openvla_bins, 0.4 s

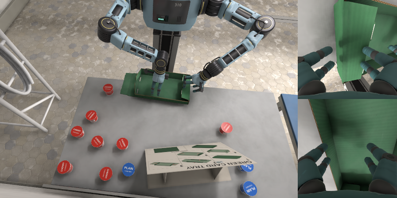R 52 -72 1056, -7 60 79, 25 -76 60, 84, tips 19 -50 131, 19 50 131, -19 50 131, -19 -50 131. L 249 -74 1074, -43 39 82, -89 -31 -32, 58, tips 19 38 119, 19 -37 119, -19 -37 119, -19 38 119. Base. Camera 1799, 1 -49 -87

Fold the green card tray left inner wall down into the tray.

140 82 152 173 129 119 193 128 128 128 128 128 128 128 128 128 128 128 128 128 128 128 128 128 128 131 128 128 128 128 128 128 128 128 128 128 127 128 128 128 128
